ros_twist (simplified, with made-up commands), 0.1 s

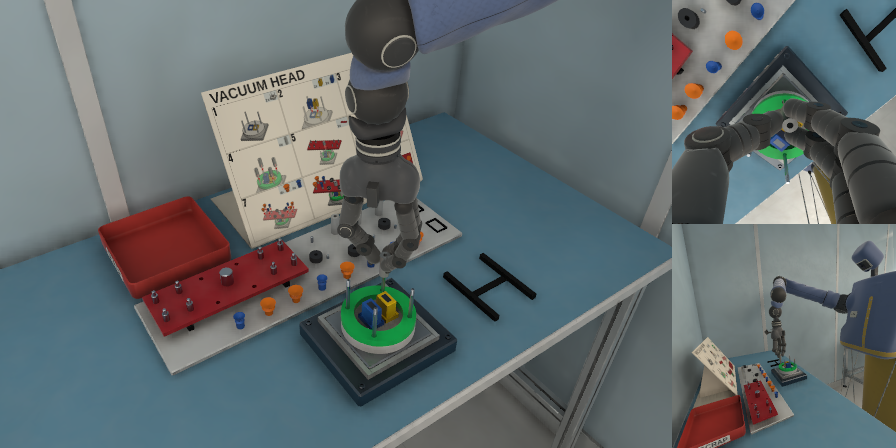R 679 -111 150, -4 -5 -100, -67 -74 7, 0, tips 0 -12 177, 15 9 178, -15 12 178. Base. Camera 101 261 755, 70 -35 -63, -45 -89 0

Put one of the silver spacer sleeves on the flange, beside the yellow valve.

twist: {linear: {x: 0.002, y: -0.004, z: -0.083}, angular: {x: 0.00, y: 0.00, z: 0.00}}
gripper: {position: 0.000}
thumb: {thumb_x: 0.000, thumb_y: 0.000, thumb_z: 0.000}
index: {index_x: 0.000, index_y: 0.000, index_z: 0.000}
middle: {middle_x: 0.000, middle_y: 0.000, middle_z: 0.000}
cmd_vel: {linear: {x: 0.000, y: 0.000}, angular: {z: 0.00}}
